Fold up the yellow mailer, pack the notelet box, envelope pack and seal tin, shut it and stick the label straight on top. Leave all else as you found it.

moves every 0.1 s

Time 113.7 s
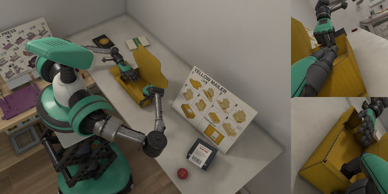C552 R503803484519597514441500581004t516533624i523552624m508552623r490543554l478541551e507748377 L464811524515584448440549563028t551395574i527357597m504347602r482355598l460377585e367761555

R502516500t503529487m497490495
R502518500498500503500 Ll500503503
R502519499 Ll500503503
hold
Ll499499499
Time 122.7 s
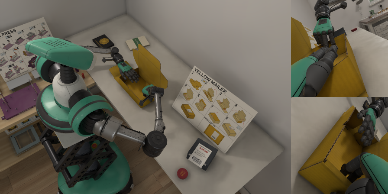C552 R503804484520597514440501580003t516533624i523552624m502552623r490543554l478541551e507749378 L464812524514585449440549563028t551395574i527357597m504347602r482355598l461377585e367761554

R501508499
R501506499500500501500
R501505499 Ll499499499
R501503500
R501503500500501501500 Ll499500500
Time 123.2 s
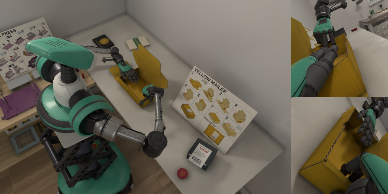C552 R503803484520597514440501580003t516534624i524552624m501552624r490543554l478541551e507749377 L464812524515585449440549563028t552395574i527357597m504347602r482355598l460375583e367761555

Lt500500501
hold
Lt499500501l499502502
Lt499500500
Lt498499500
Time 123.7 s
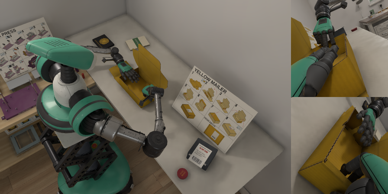C552 R503803484520597514440501580003t516534624i524552624m501552624r490543554l478541551e507749377 L464812524515585449440549563028t552395574i527357597m504347602r482355598l459377584e367761555

R501504500 Lt497499500l500501501
R501505500499500502500 Lt498499500l501502502
R501507500 Lt500501500
R501509500498501503500
